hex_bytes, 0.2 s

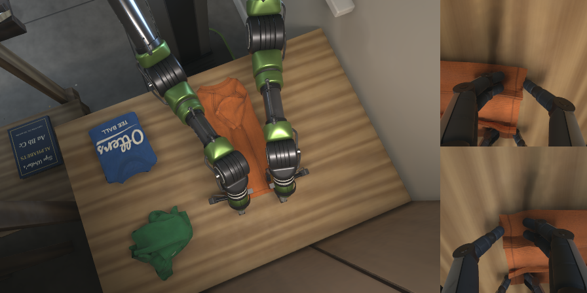R 49 953 20, 0 100 0, -30 0 95, 30, tips 0 -24 145, 12 23 146, -12 23 146. L 181 953 58, 0 100 0, 31 0 -95, 31, tips 0 25 145, 12 -23 146, -12 -23 146. Base. Camera 973, 0 98 19, 100 0 0

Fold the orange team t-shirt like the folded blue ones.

7F77F981A800800800C2C8008008008008008008008008008007FF81C800800800C04800800800800800800800800800800800800
